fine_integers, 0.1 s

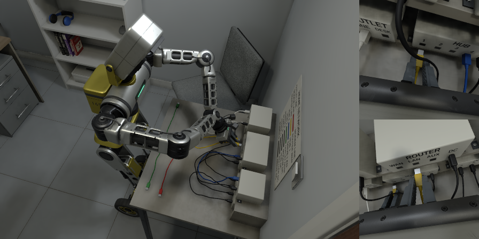R 568 27 158, 64 0 -76, -1 -100 0, 14. L 566 136 45, 71 1 -71, 1 -100 0, 14. Base. Camera 493 -754 1285, -16 59 -79, 96 28 1
56777,2662,15792,-29495,152,-10766,1379,56612,13555,4466,-28996,-68,-11995,1374,0,0,0

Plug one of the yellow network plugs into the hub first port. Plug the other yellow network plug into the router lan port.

56769,2649,15794,-29497,162,-10763,0,56895,13562,4565,-28994,-74,-11992,0,-2,-2,0
